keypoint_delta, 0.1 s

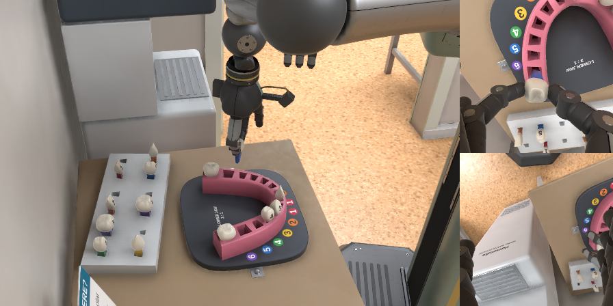R 154 520 1007, 0 100 0, -12 0 -99, 126, tips 0 -75 145, 23 74 147, 0 74 147, -23 74 147. L 27 650 834, -2 100 1, -27 0 -96, 18, tips 0 19 144, 23 -81 144, 0 -17 146, -23 -78 145. Camera 790, 1 63 78, 100 -2 0

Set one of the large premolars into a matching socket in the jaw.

R500500500 L511501502507501513496501486t500478490i500500500m500533483r500500500
